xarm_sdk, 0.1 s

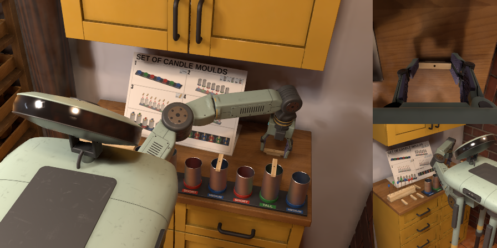R 758 -407 22, 18 5 -98, -1 -100 -5, 71. Camera -478 -339 1017, 78 16 -60, 22 -97 3
arm.set_servo_cartesian([757.6, -406.9, 21.8, -177.1, -10.1, -1.1])
arm.set_gripper_position(501)

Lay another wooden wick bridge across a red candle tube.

arm.set_servo_cartesian([757.1, -406.4, 26.8, -177.2, -10.0, -1.0])
arm.set_gripper_position(411)
